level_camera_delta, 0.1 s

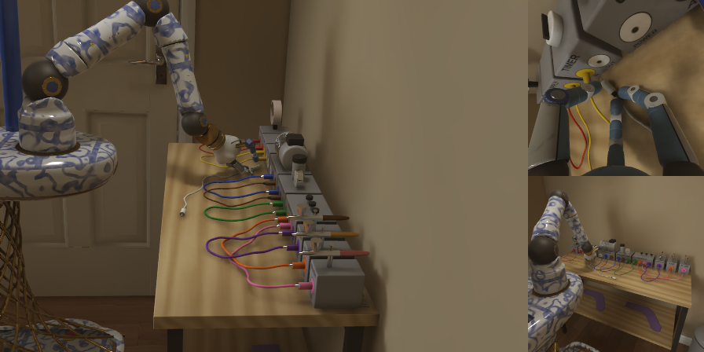R -7 643 1782, 62 65 45, -53 76 -37, 22, tips 0 -32 146, 11 6 147, -11 6 146. Base. Camera 660, 2 35 94, 100 -6 0

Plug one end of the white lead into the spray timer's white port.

R505500503500496500507t500500500i502509504m499501501
